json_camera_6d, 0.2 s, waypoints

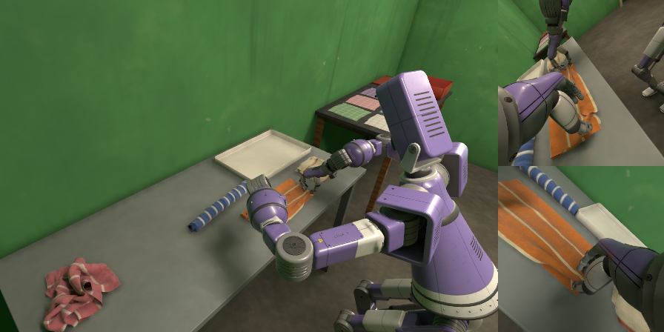R 277 110 1363, -4 83 55, -86 -31 41, 24, tips 15 27 125, 21 67 126, 4 67 125, -13 66 122. L 104 196 1143, -5 83 56, -66 39 -64, 51, tips 15 -14 124, 21 -80 125, 4 -80 125, -12 -81 122. Base. Camera 1702, 5 -83 -56
{"right": {"position": [0.277, 0.110, 1.363], "rotation": [-0.512, 0.456, -0.728, -0.858, -0.310, 0.410], "gripper": 0.024, "thumb": [0.015, 0.027, 0.125], "index": [0.021, 0.067, 0.126], "middle": [0.004, 0.067, 0.125], "ring": [-0.013, 0.066, 0.122]}, "left": {"position": [0.104, 0.196, 1.143], "rotation": [0.752, 0.398, -0.525, -0.658, 0.394, -0.642], "gripper": 0.051, "thumb": [0.015, -0.014, 0.124], "index": [0.021, -0.080, 0.125], "middle": [0.004, -0.080, 0.125], "ring": [-0.012, -0.081, 0.122]}, "base": [0.000, 0.000, 0.000]}

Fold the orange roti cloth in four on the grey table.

{"right": {"position": [0.275, 0.116, 1.367], "rotation": [-0.518, 0.451, -0.726, -0.854, -0.312, 0.416], "gripper": 0.016, "thumb": [0.015, 0.030, 0.124], "index": [0.021, 0.064, 0.125], "middle": [0.004, 0.068, 0.126], "ring": [-0.013, 0.064, 0.122]}, "left": {"position": [0.104, 0.196, 1.143], "rotation": [0.752, 0.398, -0.525, -0.658, 0.394, -0.642], "gripper": 0.052, "thumb": [0.015, -0.014, 0.124], "index": [0.021, -0.080, 0.125], "middle": [0.004, -0.081, 0.125], "ring": [-0.012, -0.081, 0.122]}, "base": [0.001, 0.001, 0.000]}
